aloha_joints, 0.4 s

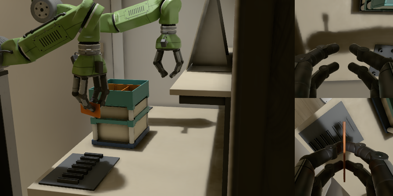R joints -4 -21 49 88 107 165 53, 413 -167 184, -4 2 -100, 55 84 0, 0, tips 18 -5 146, 18 7 146, -18 6 146, -18 -6 145. L joints 3 7 55 45 128 137 121, 568 226 210, 0 0 -100, -100 7 0, 15, tips 19 16 146, 18 -15 146, -18 -16 146, -18 16 146. Torso joints 816. Base. Camera 794 -1053 447, -23 94 -25, 97 23 -2
[0.058, 0.116, 0.965, 0.789, 2.243, 2.383, 2.110, 0.12, 0.019, 0.016, 0.146, 0.018, -0.015, 0.146, -0.018, -0.016, 0.146, -0.018, 0.016, 0.146, -0.073, -0.366, 0.864, 1.529, 1.859, 2.878, 0.928, 0.00, 0.018, -0.005, 0.146, 0.018, 0.007, 0.146, -0.018, 0.006, 0.146, -0.018, -0.006, 0.145, 0.816, 0.000, 0.000, 0.000]

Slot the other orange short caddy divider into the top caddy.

[0.058, 0.118, 0.962, 0.788, 2.244, 2.381, 2.111, 0.12, 0.019, 0.016, 0.146, 0.018, -0.015, 0.146, -0.018, -0.016, 0.147, -0.018, 0.015, 0.146, -0.226, -0.533, 1.207, 1.381, 1.874, 2.887, 1.389, 0.00, 0.018, 0.020, 0.129, 0.018, -0.031, 0.120, -0.018, -0.031, 0.120, -0.018, 0.029, 0.122, 0.816, 0.000, 0.000, 0.000]
